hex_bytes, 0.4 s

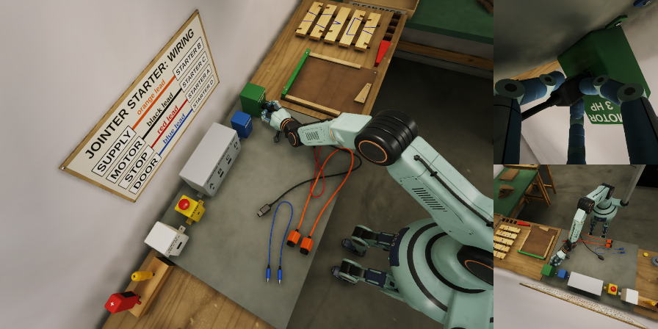R 3 856 654, -45 39 80, -60 -80 5, 22, tips 0 -23 146, 9 8 143, -18 13 146. Base. Camera 908, -10 91 41, 99 11 0

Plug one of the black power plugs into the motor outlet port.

80A81481C7F57F6812F5980D7FC7FA7A67A77AF80B85E823800800800
